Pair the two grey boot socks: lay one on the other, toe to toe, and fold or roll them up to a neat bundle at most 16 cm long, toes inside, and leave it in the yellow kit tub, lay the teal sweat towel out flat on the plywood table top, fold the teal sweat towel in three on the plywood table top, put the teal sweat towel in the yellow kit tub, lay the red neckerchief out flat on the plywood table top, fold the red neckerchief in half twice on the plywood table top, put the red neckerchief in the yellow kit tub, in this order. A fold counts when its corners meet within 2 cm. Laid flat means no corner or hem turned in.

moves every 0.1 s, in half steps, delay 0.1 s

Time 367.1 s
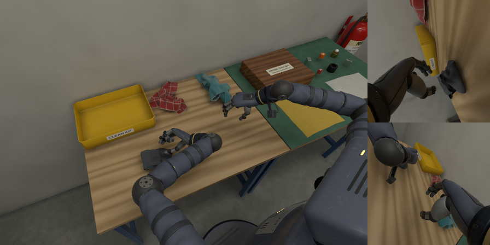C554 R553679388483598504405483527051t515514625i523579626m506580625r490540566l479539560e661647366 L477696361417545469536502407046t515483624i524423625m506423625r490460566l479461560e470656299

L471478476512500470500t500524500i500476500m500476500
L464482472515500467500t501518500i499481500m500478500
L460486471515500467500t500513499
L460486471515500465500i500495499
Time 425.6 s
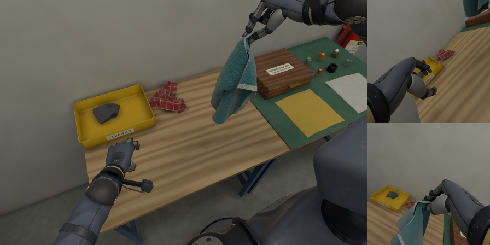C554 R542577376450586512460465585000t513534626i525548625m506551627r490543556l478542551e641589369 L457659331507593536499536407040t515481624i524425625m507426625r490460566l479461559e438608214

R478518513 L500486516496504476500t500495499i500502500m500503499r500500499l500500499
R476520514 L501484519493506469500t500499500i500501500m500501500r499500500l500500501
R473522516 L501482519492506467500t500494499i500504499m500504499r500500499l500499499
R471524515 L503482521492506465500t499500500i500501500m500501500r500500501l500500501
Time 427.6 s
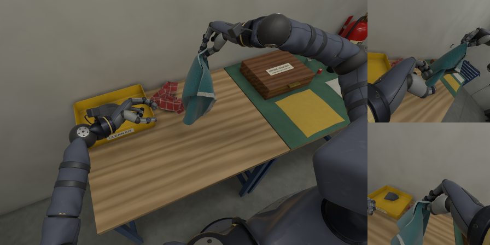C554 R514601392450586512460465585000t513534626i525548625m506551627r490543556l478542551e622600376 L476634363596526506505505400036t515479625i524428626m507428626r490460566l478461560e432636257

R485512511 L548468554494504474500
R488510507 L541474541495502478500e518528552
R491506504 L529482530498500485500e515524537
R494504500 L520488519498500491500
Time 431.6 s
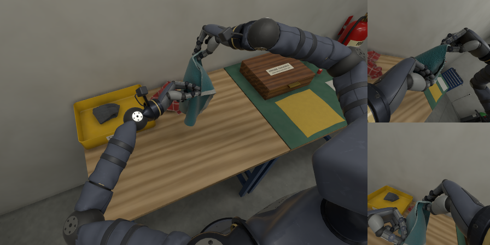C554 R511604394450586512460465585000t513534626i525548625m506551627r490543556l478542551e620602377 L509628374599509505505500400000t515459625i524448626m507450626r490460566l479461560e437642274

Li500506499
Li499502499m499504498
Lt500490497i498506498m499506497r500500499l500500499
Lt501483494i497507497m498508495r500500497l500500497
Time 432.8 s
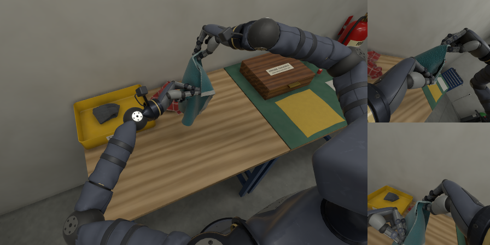C554 R511604394450586512460465585000t513534626i525548625m506551627r490543556l478542551e620602377 L509628374599509505505500400000t515457626i523451625m508452626r490460559l479460553e437642274

hold
Lt501481493r499499499l500499499
Ll500499499
L500500500500498500500t501482494i498508497m498508496
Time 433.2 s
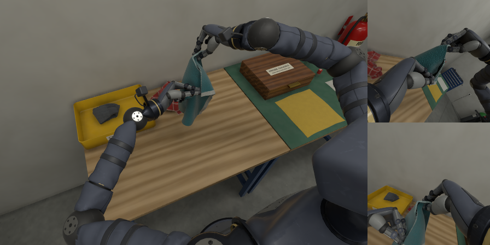C554 R511604394450586512460465585000t513534626i525548625m506551627r490543556l478542551e620602377 L509628374599509505505500400000t515457626i523451625m508452626r490459557l478459552e437642274

L495500495500494500500t500493497i500500499m499500498r500500502l500500501
L488500491500488500500t499511500i502487501m500487499r500501506l501502506e486482474
L481500485500480500500t500517499i502481500m501479500r500501505l500502504
L474498479500474500500t500514499i501483500m500486500
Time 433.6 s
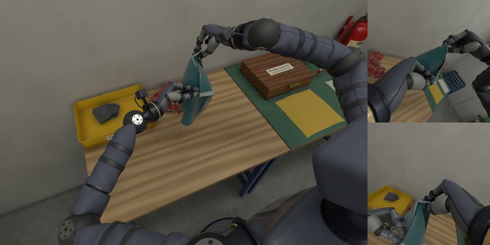C554 R511604394450586512460465585000t513534626i525548625m506551627r490543556l478542551e620602377 L507628373599509514514500401010t515465625i525441626m508440625r490460562l479461556e435638269

L475498477500470500500t500512499i499488499m499490500r500500502l500500502
L478498480500470500500
L486498488500476500500t500504500m499497500r500500502
L493498494500482500500r500500502l501500502
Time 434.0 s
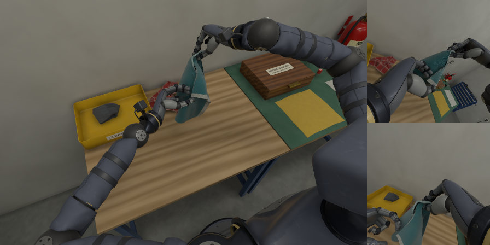C554 R511604394450586512460465585000t513534626i525548625m506551627r490543556l478542551e620602377 L502628370594509534534500406032t515476624i524430625m507430625r490460564l478461558e430625260

Re500500500 L493500496500482500500r500500502e494404499
L491500496500478500500e500406500
L488502497500472500500r500500501e506416508
L488502497500470502500
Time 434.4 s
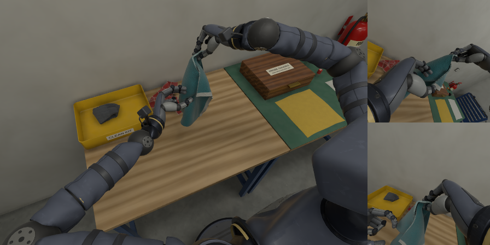C554 R511604394450586512460465585000t513534626i525548625m506551627r490543556l478542551e620602377 L500627370587508549549500413032t515477624i524429625m506430625r490460566l479461559e430606260

L490502498498470501500
L494502499498476501500
L496502499500484500500
L498502500500492500500
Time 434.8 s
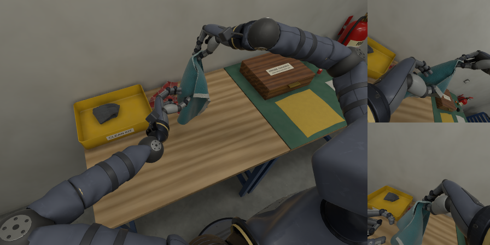C554 R511604394450586512460465585000t513534626i525548625m506551627r490543556l478542551e620602377 L498627370577509563564500423032t515477624i524429625m506430625r490460566l479461559e432598262

hold
hold
hold
hold
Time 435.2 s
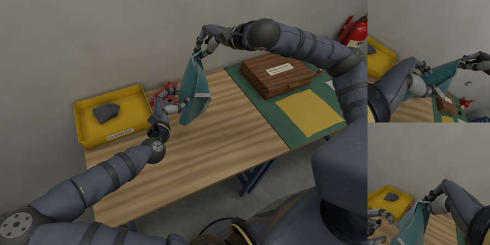C554 R511604394450586512460465585000t513534626i525548625m506551627r490543556l478542551e620602377 L498628370576509564565500424032t515477624i524429625m506430625r490460566l479461559e432598263

hold
hold
hold
hold
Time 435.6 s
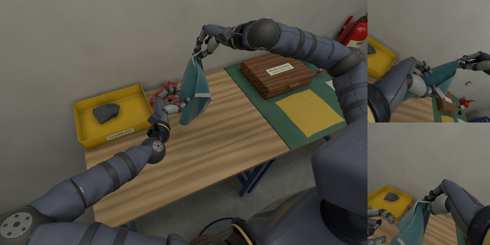C554 R511604394450586512460465585000t513534626i525548625m506551627r490543556l478542551e620602377 L498628370576509564565500424032t515477624i524429625m506430625r490460566l479461559e432598263

hold
hold
hold
hold
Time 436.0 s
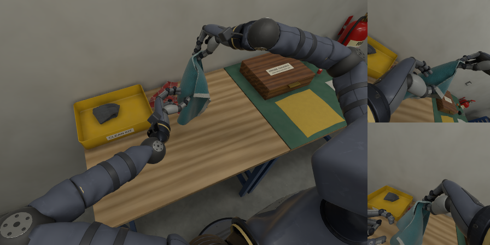C554 R511604394450586512460465585000t513534626i525548625m506551627r490543556l478542551e620602377 L498628370576509564564500424032t515477624i524429625m506430625r490460566l479461559e432598263

hold
hold
hold
hold
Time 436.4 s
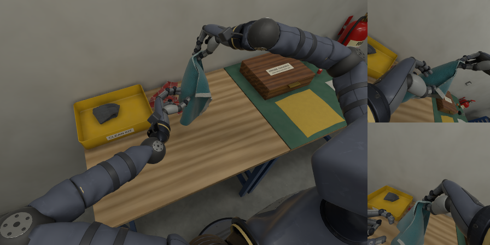C554 R511604394450586512460465585000t513534626i525548625m506551627r490543556l478542551e620602377 L498628370576509564564500424032t515477624i524429625m506430625r490460566l479461559e432598263

hold
hold
hold
L508502500
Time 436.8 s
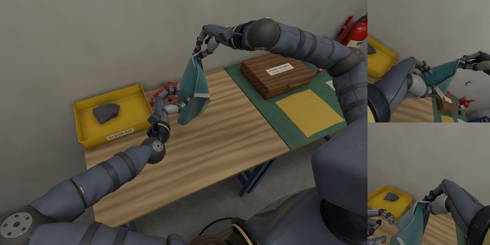C554 R511604394450586512460465585000t513534626i525548625m506551627r490543556l478542551e620602377 L498628370576509564565500424032t515477624i524429625m506430625r490460566l479461559e432598263

L517504498
L532506498
L544508499
L549508500
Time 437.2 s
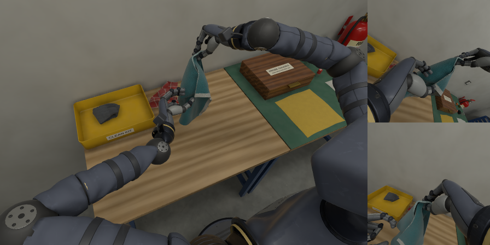C554 R511604394450586512460465585000t513534626i525548625m506551627r490543556l478542551e620602377 L504629370576509564564500424032t515477624i524429625m506430625r490460566l479461559e433597268

L549506502
L547504504
L540502504
L530500504
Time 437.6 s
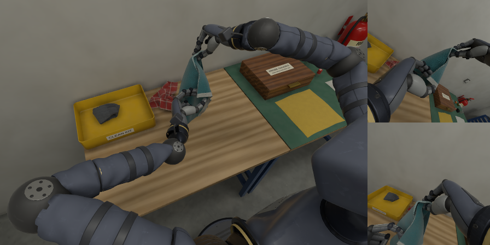C554 R511604394450586512460465585000t513534626i525548625m506551627r490543556l478542551e620602377 L513630371576509564565500424032t515477624i524429625m506430625r490460566l479461559e436596278

L520498503t500496500i500503500m500504500
L510498502t500495500i500504500m500505500
L501500502t500495500i500504500m500505500
L497500503t500495500i500504500m500505500
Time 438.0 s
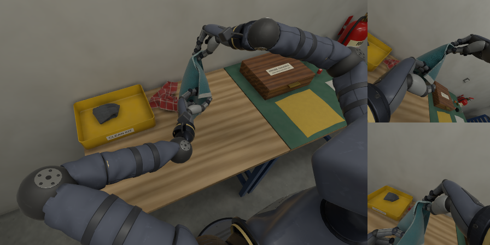C554 R511604394450586512460465585000t513534626i525548625m506551627r490543556l478542551e620602377 L516630371576509564565500424024t515472624i524433625m506435625r490460566l479461559e437596281

L495500503t500496500i500504500m500505500
L495500503t500496500i500504500m500505500
L497500503t500496500i500504500m500505500
L497500503t500496500i500504500m500505500
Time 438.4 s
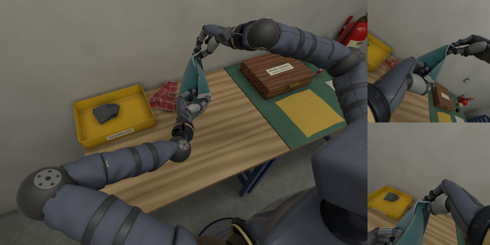C554 R511604394450586512460465585000t513534626i525548625m506551627r490543556l478542551e620602377 L515630372576509564565500424013t515467624i524438625m506441626r490460566l479461559e437596280

L497500503t500496500i500504500m500506500
L497500503t500495500i500504500m500506500
L497498503t500495500i500505500m500506500
L497498503t500495500i500505500m500506500
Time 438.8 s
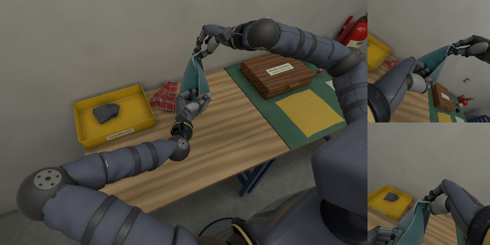C554 R511604394450586512460465585000t513534626i525548625m506551627r490543556l478542551e620602377 L514630373576509564564500424002t515462625i524443625m506448626r490460566l479461559e437596280

L497500503t500495500i500505500m500506499
Lt500493500i500505500
Li500506499
Lt500496498i500507498
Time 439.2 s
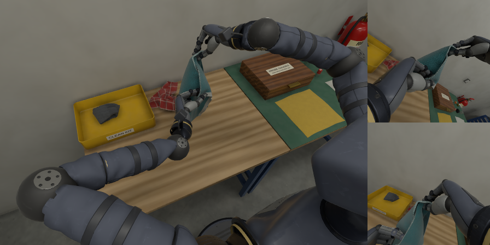C554 R511604394450586512460465585000t513534626i525548625m506551627r490543556l478542551e620602377 L514630373576509564564500424000t516462626i525447626m507449627r490460566l479461559e437596280

Lt500491497i499504499m499506497
Lt500483495i497508498m499509496r500500498l500500499
Lt501477493i496509497m499510495r500500497l500500497
Li497510496m498511494r500500497
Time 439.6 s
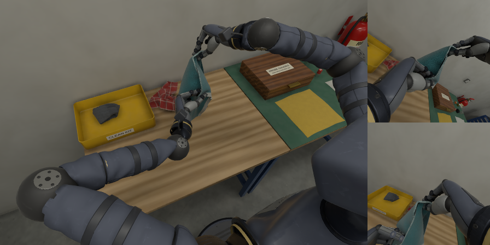C554 R511604394450586512460465585000t513534626i525547625m506551627r490543556l478542551e620602377 L514630373576509564565500424000t515461626i525448626m508450627r490460564l479461558e437596280

L500498500r500500497l501499497
Lr500500497
Lt502479493r500500497l501499498
Lr500500497l500500498
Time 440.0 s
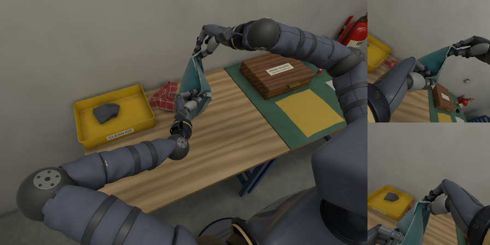C554 R511604394450586512460465585000t513534626i525547625m506551627r490543556l478542551e620602377 L514630373576509564565500424000t515460626i526448626m504451627r490460561l479460555e437596280

Ll500500498
Lr500499497l500500498
Ll500499498
hold
Lr500499499l500499499
Rt503520493i497494497m500492495
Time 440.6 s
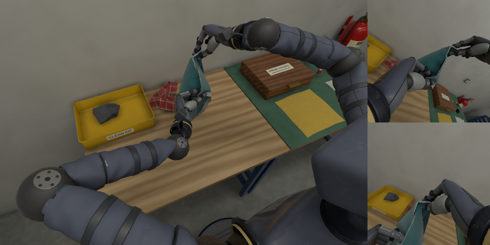C554 R511604394450586512460465585000t513534626i525547625m506551627r490543556l478542551e620602377 L514630373576509564565500424000t515460626i526448626m503451627r490459557l478459552e437596280

R502496500t503518495m500493496 Lr500499499
R501494502t503517495i497495498 Lr499499499
R503490505t502516496m499494497
R504488507i498496499
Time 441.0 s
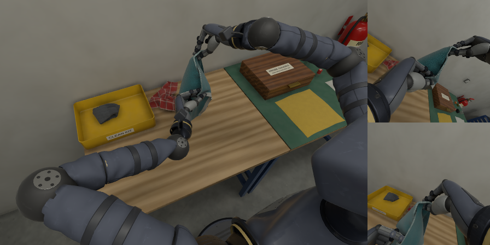C554 R511603395450586512460465585000t513534626i524547624m506551626r490543556l478542551e620602377 L514630373576509564565500424000t515460626i526448626m503451627r490458556l478458551e437596280

R508484510t503515496r499500501l500500501 Lr500499500
R510480511
R509478513i499495498r500499501
R509478513t502513496r500499501l501499501
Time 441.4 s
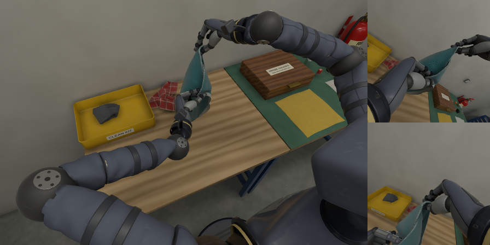C554 R513600397450586512460465585000t514535626i524548625m506551626r490543557l478542551e621600376 L514630373576509564565500424000t515460626i526448626m503451627r490457556l478458551e437596280

R509476513m500495498e507484498
R509476515r500500501
R509478515
R509480515l500500501
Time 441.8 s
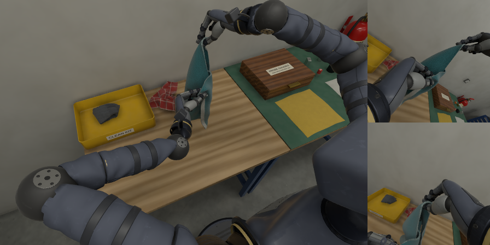C554 R514595400450586512460465585000t514535626i525548625m506550626r490542558l478541552e622598376 L514630373576509564564500424000t515460626i526448626m503451627r490457556l478458551e437596280

R509478513 L500500500
R508480510
R506484508
R503490505i498496499
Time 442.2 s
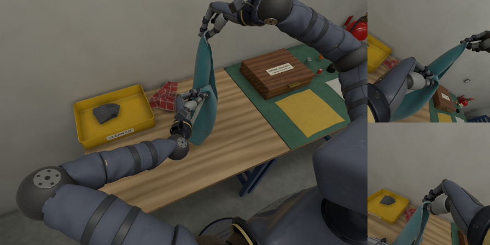C554 R516591403450586512460465585000t514535626i525548625m506550626r490542558l478541553e622596375 L514630373576509564564500424000t515460626i526448626m503451627r490457556l478458551e437596280

R501496502
hold
Rr500500501
hold
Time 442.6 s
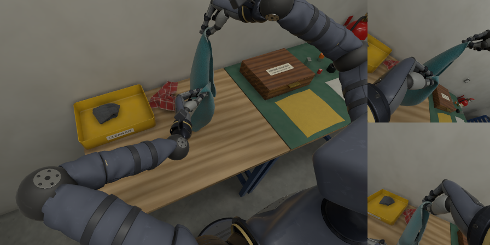C554 R516590403450586512460465585000t514534626i524547625m506550626r490542558l478541553e622596375 L514630374576509564564500424000t515460626i526448626m503451627r490457556l478458551e437596280

hold
hold
hold
hold
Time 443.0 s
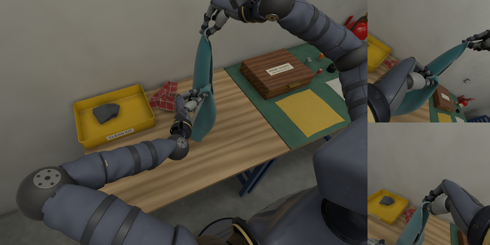C554 R516590403450586512460465585000t514534626i524547625m506550626r490542559l478541553e622596375 L514630373576509564564500424000t515460626i526448626m503451627r490457556l478458551e437596280

hold
hold
hold
hold
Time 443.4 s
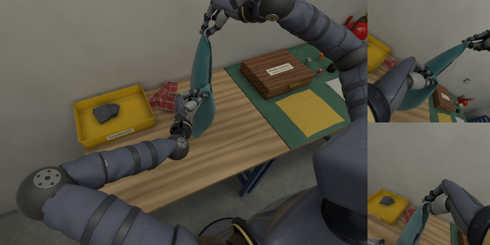C554 R516590403450586512460465585000t514534626i524547625m506550626r490542559l478541553e622596375 L514630373576509564564500424000t515460626i526448626m503451627r490457556l478458551e437596280

hold
hold
R500504500500500498500t502515496i498496499 L492494500500504502500
R500512500499500496500t502520494i498494497m499493496r500500499 L480486497499510504500
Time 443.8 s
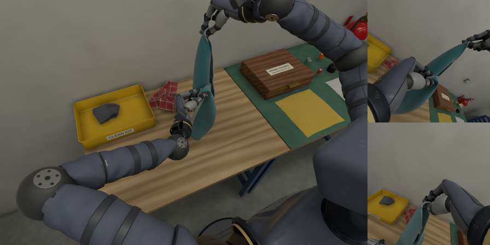C554 R516590403450586512460465585000t514534626i524547625m506550626r490542559l478541553e622596375 L514630373576509564564500423000t515460626i526448626m503451627r490457556l478458551e437596279

R500522502498502493500t502522493i497492497m499492496r500500498l501501499 L462474495496520507500
R500530502498502491500r500501498l501501498 L448464493496528509500
R500534502499502489500r500501498l500501498 L440458493495532511500
R501536502497502489500t502521493 L440458493495532511500
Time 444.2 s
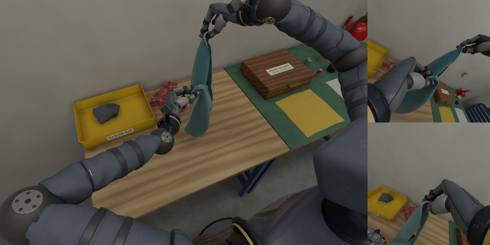C554 R517595404455589512460468586000t514536626i524548625m506550626r490543557l479542552e621597376 L506624372585515551551501414000t515460626i526448626m503451626r490457556l478458551e432596264

R501536502497502489500 L442460493493532513500
R501534504497502489500 L444466494493528513500e487568470
R501526502498502491500 L456474495496522509500e493554488
R501516502499502496500 L470484495497514505500
